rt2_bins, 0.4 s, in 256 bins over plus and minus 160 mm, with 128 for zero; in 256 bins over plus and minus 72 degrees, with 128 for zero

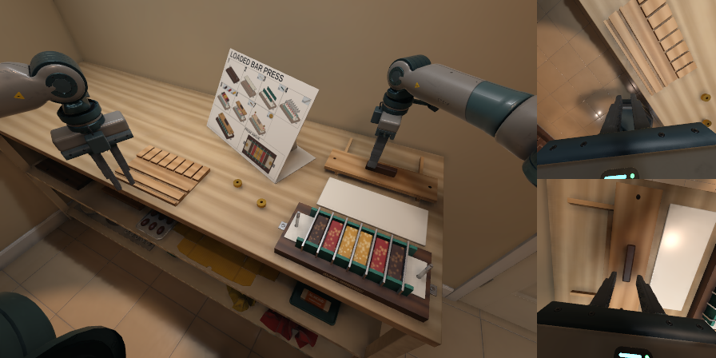R 771 -121 71, 0 0 -100, -98 18 0, 46. L 429 491 125, 0 0 -100, 80 -59 0, 20. Base. Camera 133 26 563, 67 20 -72, 29 -96 0

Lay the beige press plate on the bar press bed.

0 127 128 111 128 128 128 164 128 128 128 128 128 128 216 128 128 128
